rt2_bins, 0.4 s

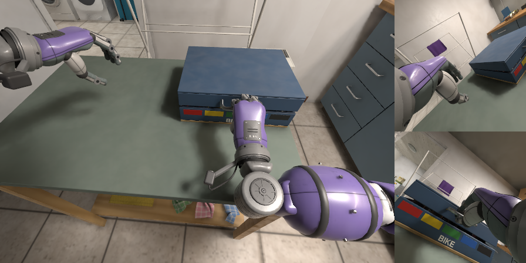R 510 -66 92, 86 2 -51, 51 1 86, 0, tips 16 42 124, 22 52 125, 5 50 124, -12 53 121. L 540 255 166, 42 -21 -88, -79 40 -47, 44, tips 15 -17 125, 21 -76 125, 4 -76 126, -12 -77 121. Base. Head 5 52. Camera 190 6 396, 61 5 -79, 9 -100 0

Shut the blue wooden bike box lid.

0 127 128 125 128 128 128 253 128 128 128 128 127 127 128 128 128 128 128 128 128 128 128 128 128 128 138 128 128 128 128 128 128 128 128 128 128 128 128 128 128 128 128 128
